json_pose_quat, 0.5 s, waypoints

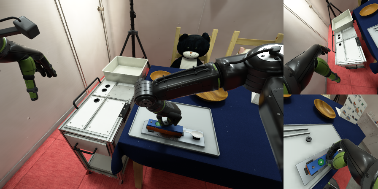R 444 -155 76, 1 0 -100, 20 -98 0, 19, tips 15 29 124, 24 62 125, 6 63 125, -10 43 56, -22 42 51. L 461 243 295, 0 0 -100, -100 0 0, 96, tips 15 12 123, 21 -106 124, 4 -106 125, -13 -107 122, -28 -104 102. Base. Camera 106 -9 517, 77 -9 -63, -12 -99 0
{"right": {"position": [0.444, -0.155, 0.076], "rotation": [0.000, 0.995, 0.102, 0.004], "gripper": 0.019, "thumb": [0.015, 0.029, 0.124], "index": [0.024, 0.062, 0.125], "middle": [0.006, 0.063, 0.125], "ring": [-0.010, 0.043, 0.056], "little": [-0.022, 0.042, 0.051]}, "left": {"position": [0.461, 0.243, 0.295], "rotation": [0.001, 0.707, -0.707, 0.000], "gripper": 0.096, "thumb": [0.015, 0.012, 0.123], "index": [0.021, -0.106, 0.124], "middle": [0.004, -0.106, 0.125], "ring": [-0.013, -0.107, 0.122], "little": [-0.028, -0.104, 0.102]}, "base": [0.000, 0.000, 0.000]}

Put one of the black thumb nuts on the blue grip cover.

{"right": {"position": [0.443, -0.155, 0.078], "rotation": [0.000, 0.897, 0.443, 0.002], "gripper": 0.030, "thumb": [0.016, 0.023, 0.124], "index": [0.024, 0.069, 0.125], "middle": [0.006, 0.068, 0.125], "ring": [-0.010, 0.044, 0.056], "little": [-0.021, 0.042, 0.051]}, "left": {"rotation": [0.000, 0.707, -0.707, -0.001]}}
